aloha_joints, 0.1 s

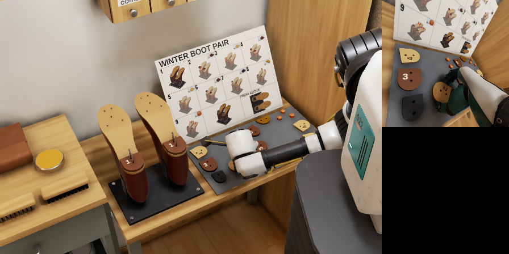R joints -20 22 90 -14 -83 114, 208 -473 762, 0 0 -100, -26 -97 0, 51, tips 15 14 124, 24 80 125, 6 80 125, -10 40 63, -22 39 57. Torso joints 459. Base. Camera 368 581 1912, -1 -73 -68, -100 6 -4
[-0.348, 0.384, 1.577, -0.245, -1.455, 1.982, 0.53, 0.015, 0.014, 0.124, 0.024, 0.080, 0.125, 0.006, 0.080, 0.125, -0.010, 0.040, 0.063, -0.022, 0.039, 0.057, 0.459, 0.000, 0.000, 0.000]

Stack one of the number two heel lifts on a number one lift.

[-0.351, 0.388, 1.587, -0.239, -1.464, 1.981, 0.38, 0.015, 0.019, 0.124, 0.024, 0.077, 0.125, 0.006, 0.076, 0.124, -0.010, 0.040, 0.060, -0.021, 0.040, 0.055, 0.459, 0.000, 0.000, 0.001]
